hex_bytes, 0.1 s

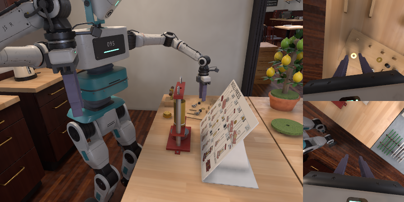R -218 222 477, 0 100 0, 27 0 -96, 42. L 323 537 1214, 0 100 0, 13 0 -99, 41. Base. Camera 571, -2 41 91, 100 6 0

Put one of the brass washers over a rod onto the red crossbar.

800800800800800800AC080180082F800800800AF3800800800
